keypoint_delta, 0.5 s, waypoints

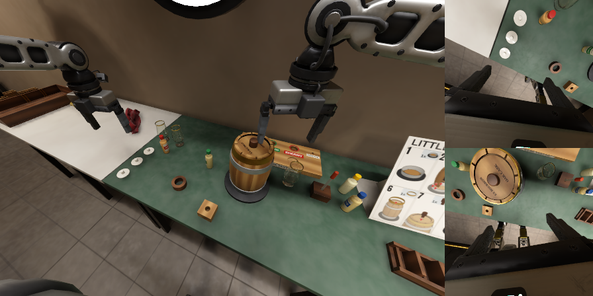R 149 220 269, 0 100 0, 100 0 3, 110. L -376 295 413, 0 100 0, 99 0 -16, 110. Base. Camera 548, 0 69 73, 100 0 0

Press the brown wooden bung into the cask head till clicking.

done
